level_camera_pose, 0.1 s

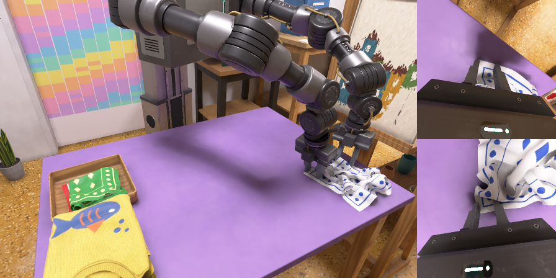R 332 520 655, 19 97 14, 59 0 -81, 30. L 461 521 716, 0 100 0, 73 0 -68, 32. Base. Camera 1335, 0 52 85, 100 0 0
R583630414519597514559500419030 L615630429500600500573500432032 B500500500

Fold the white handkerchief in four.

R583631414519597514559500419030 L615631429500600500573500432032
